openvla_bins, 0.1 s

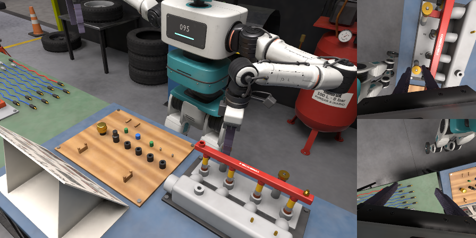R -453 -418 1112, -3 81 59, 54 51 -67, 128. L 154 89 785, -4 81 59, -28 56 -78, 38. Base. Camera 651, 4 -80 -60

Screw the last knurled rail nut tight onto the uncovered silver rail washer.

128 128 128 128 128 128 255 128 128 128 130 94 103 76 128 128 128
